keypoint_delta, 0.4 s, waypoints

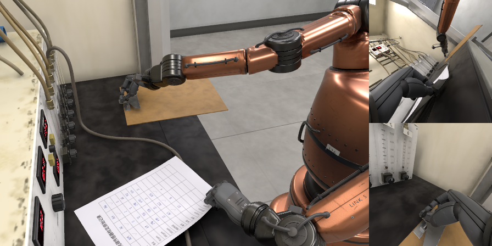R -196 572 894, -57 81 -18, -47 -14 87, 0, tips 18 32 103, 14 48 104, 5 37 58, -8 34 51. L 59 570 479, -43 78 45, 56 62 -55, 0, tips 12 -34 106, 14 -43 105, 5 -38 52, -9 -36 47. Camera 597, 0 60 80, 100 0 0

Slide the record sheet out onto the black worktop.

R499510501503502501503502501t495498501i500499500m500500500r500500500 L499502500502503497497497502t502480493i503518492m500500500r500501501
